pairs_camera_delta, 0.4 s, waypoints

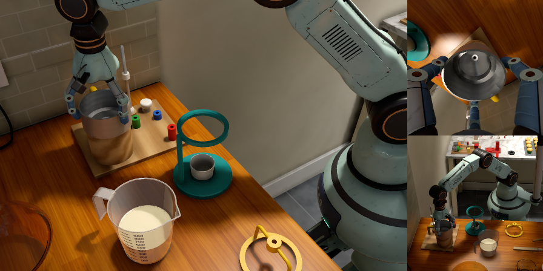R -219 -64 913, 0 74 67, -79 -41 46, 103, tips 0 -62 147, 51 29 147, -51 28 147. Base. Camera 713, 0 -74 -67

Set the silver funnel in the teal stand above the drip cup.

position x=+0 y=-30 z=-27 grip=-15 thumb thumb_x=+0 thumb_y=+32 thumb_z=-2 index index_x=-43 index_y=-24 index_z=-10 middle middle_x=+42 middle_y=-22 middle_z=-10 | base forward=+0 left=+0 turn_left=+0.0
